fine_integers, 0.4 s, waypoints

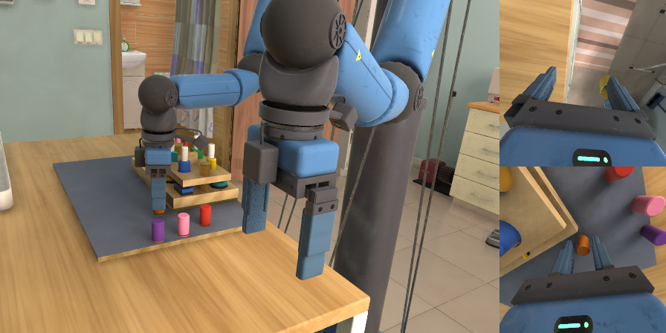R 474 -75 43, 0 0 -100, 36 93 0, 35. L 505 385 185, 0 0 -100, 0 100 0, 94. Base. Camera 761 705 409, -52 -79 -32, -85 53 7
47441,-7516,4301,-5664,-30870,2,3529,50484,38469,18525,-8,31403,13,9400,0,0,0

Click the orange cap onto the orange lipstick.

47441,-7516,3901,-5663,-30888,-12,1329,50483,38457,18604,0,31418,0,9400,8,58,4
